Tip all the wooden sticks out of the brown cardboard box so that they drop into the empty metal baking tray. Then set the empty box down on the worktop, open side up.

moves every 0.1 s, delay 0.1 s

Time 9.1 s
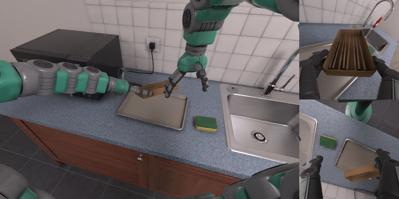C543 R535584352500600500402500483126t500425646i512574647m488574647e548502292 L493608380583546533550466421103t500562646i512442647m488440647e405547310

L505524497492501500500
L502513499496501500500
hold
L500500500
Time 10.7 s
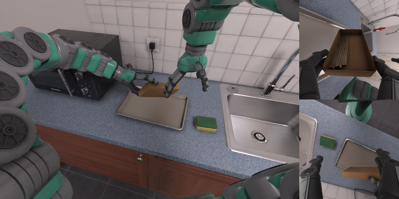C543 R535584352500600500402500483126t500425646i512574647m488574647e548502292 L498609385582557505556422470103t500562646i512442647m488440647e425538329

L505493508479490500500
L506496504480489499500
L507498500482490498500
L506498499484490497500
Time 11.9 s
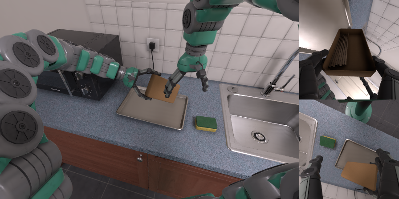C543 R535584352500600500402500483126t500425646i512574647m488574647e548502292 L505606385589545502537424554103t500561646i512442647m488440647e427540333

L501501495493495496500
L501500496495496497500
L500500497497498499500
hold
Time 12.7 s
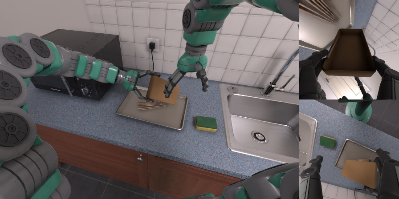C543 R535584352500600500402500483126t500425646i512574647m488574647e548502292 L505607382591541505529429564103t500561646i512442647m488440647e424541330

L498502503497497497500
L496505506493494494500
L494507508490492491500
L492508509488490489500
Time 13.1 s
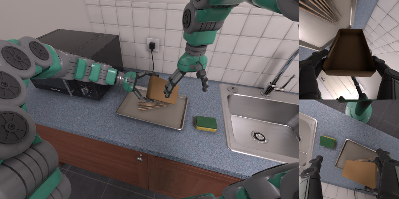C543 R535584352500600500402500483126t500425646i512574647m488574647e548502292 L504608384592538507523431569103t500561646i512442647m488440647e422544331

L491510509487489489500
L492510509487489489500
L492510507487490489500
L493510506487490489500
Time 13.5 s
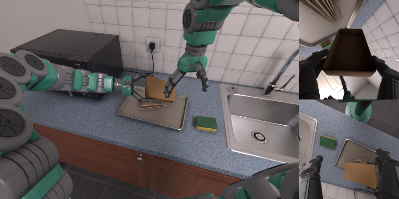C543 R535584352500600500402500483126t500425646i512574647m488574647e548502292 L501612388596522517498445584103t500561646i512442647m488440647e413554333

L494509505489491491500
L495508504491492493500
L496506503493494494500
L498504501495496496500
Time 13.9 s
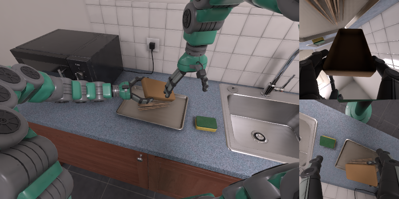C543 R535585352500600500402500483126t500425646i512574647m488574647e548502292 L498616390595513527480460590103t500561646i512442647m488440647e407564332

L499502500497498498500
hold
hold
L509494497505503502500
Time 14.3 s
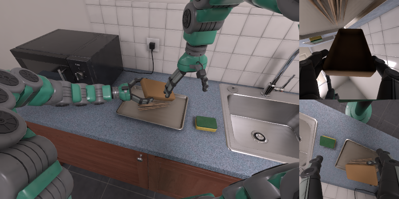C543 R535584352500600500402500483126t500425646i512574647m488574647e548502292 L498616391595511529476464590103t500561646i512442647m488440647e405566331

L519488494510507505500
L529484494516510508500
L534483496520512509500
L536484501524514509500
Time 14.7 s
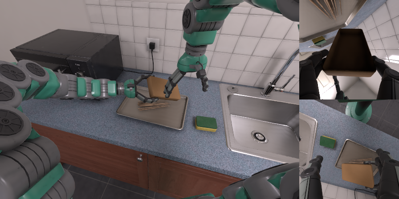C543 R535584352500600500402500483126t500425646i512574647m488574647e548502292 L507611388597515520491447584103t500561646i512442647m488440647e412561333

L535488505526514509500
L534492508526513508500
L532492511527513507500
L530495512528513507500
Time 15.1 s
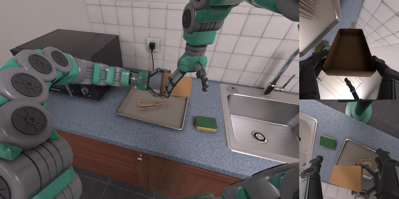C543 R535584352500600500402500483126t500425646i512574647m488574647e548502292 L520607390597523508513423562103t500561646i512442647m488440647e428554339

L528497514527512506500
L526499515527512505500
L525500515528512504500
L523500516528512503500
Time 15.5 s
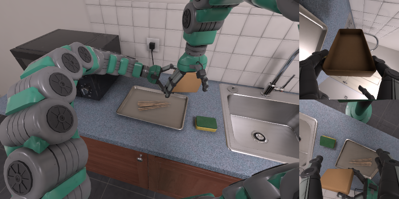C543 R535584352500600500402500483126t500425646i512574647m488574647e548502292 L534605397595532499532407516103t500561646i512442647m488440647e443553346

L522502517528512503500
L520503519529511503500
L520503517529511502500
L519504518529511502500
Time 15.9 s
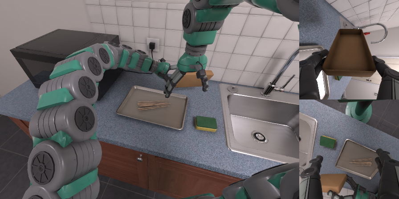C543 R535584352500600500402500483126t500425646i512574647m488574647e548502292 L543606405592539497536412469103t500561646i512442647m488440647e455555352

L517507519528511502500
L516507520529510501500
L516508520529510501500
L514510522529509501500
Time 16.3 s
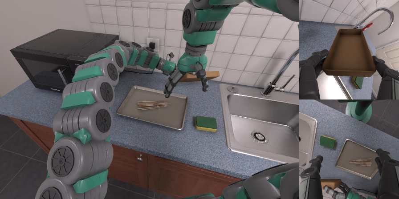C543 R535584352500600500402500483126t500425646i512574647m488574647e548502292 L551609413590543498529435430103t500561646i512442647m488440647e465560357

L513512522530509500500
L511513523530509500500e518524506
L511517522529509501500
L509517522527508501500
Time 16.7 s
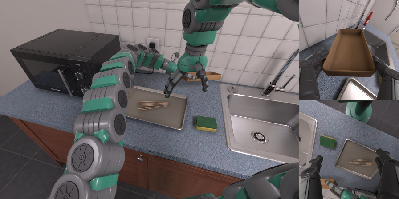C543 R535585352500600500402500483126t500425646i512574647m488574647e548502292 L556615423590544504517473405103t500561646i512442647m488440647e473569361

L508521521524507500500
L505526523517505500500e507531516
L504534523509504500500e502534524
L501535518e499535521
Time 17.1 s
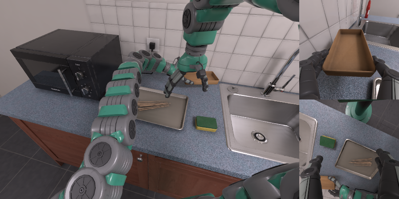C543 R535585352500600500402500483126t500425646i512574647m488574647e548502292 L559625433590543508507503400103t500561646i512442647m488440647e479583366

R500500500 L500532511500501499500e500531512
L499524506
R500500500 L500519503
L500513501
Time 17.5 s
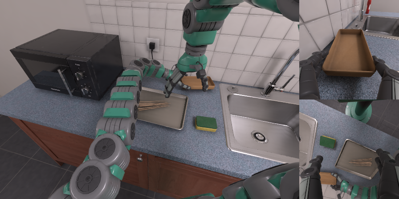C543 R534585352500600500402500483126t500425646i512574647m488574647e548502292 L559637437590543507505504400103t500561646i512442647m488440647e478596373

L500508500
L500503500
hold
hold
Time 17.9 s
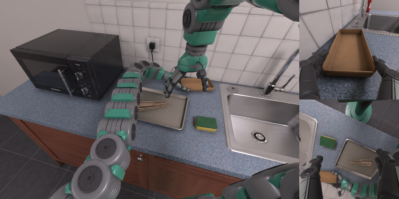C543 R535585352500600500402500483126t500425646i512574647m488574647e548502292 L559640437590542507506504400103t500561646i512442647m488440647e479599373

L500501500
L500503500
L500503500
L500502500
hold
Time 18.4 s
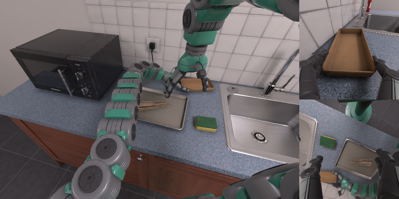C543 R535585352500600500402500483126t500425646i512574647m488574647e548502292 L559641437590542507506504400103t500561645i512442647m488440647e479599373

hold
Lt500493502i500504501m500507501
Lt500498500i500501500m500502500
Lt500501500i500499500m500499500
Lt500501500i500499500m500499500
Lt500502500i500498500m500498500
Lt500502500i500498500m500498500
Lt500505500i500493500m500494500
Lt500509500i500489500m500490500
Lt500509500i500488500m500490500
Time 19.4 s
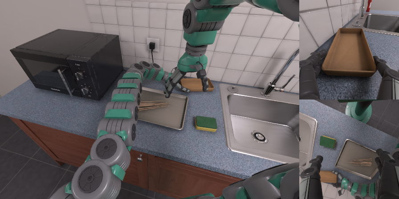C543 R535585352500600500402500483126t500425646i512574647m488574647e548502292 L559642437590543507506504400113t500566645i512437646m488436647e479599373

Li500493500
hold
hold
L500498500
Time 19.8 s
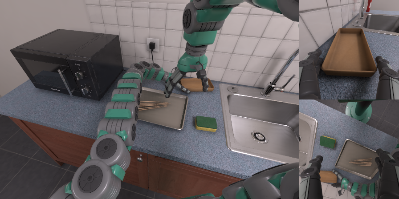C543 R535585352500600500402500483126t500425646i512574647m488574647e548502292 L559642437590542507506504400126t500575645i512425646m488426646e479599373

L495490500
L489480499
L482470499
L477465498
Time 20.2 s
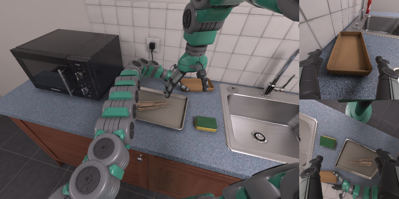C543 R535585352500600500402500483126t500425646i512574647m488574647e548502292 L556635437590542507506504400126t500575645i512426646m488426646e477596372

L474463498
L475465498
L477471499
L480476500
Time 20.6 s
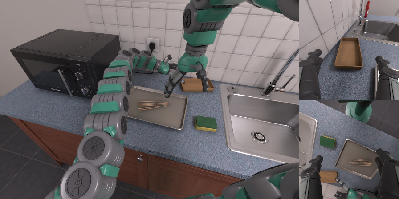C543 R535585352500600500402500483126t500425646i512574647m488574647e549502292 L545620436590542507506504400126t500575645i512426646m488426646e469583370

L485482499
L490488499
L495494500
L498498500500500500500
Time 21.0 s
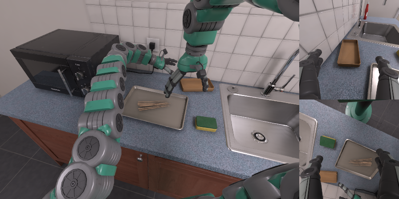C543 R535585352500600500402500483126t500425646i512574647m488574647e549502292 L539613436590543507506504400126t500575645i512426646m488426646e464578369

hold
hold
hold
hold
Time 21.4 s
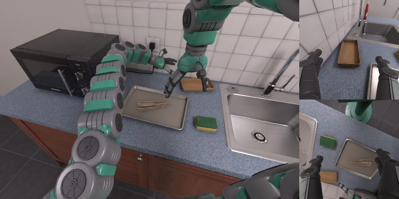C543 R535585352500600500402500483126t500425646i512574647m488574647e548502292 L539613436590543507506504400126t500575645i512426646m488426646e463577369

hold
hold
hold
hold
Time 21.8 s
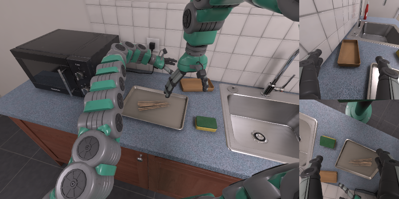C543 R535585352500600500402500483126t500425646i512574647m488574647e548502292 L539613436590543507506504400126t500575645i512426646m488426646e463577369

hold
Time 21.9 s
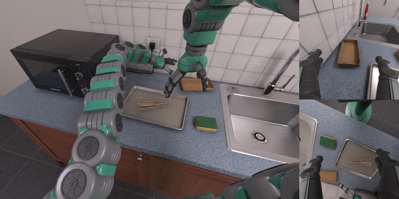C543 R535585352500600500402500483126t500425646i512574647m488574647e548502292 L539613436590543507506504400126t500575645i512426646m488426646e463577369

hold
hold
hold
hold
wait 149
done
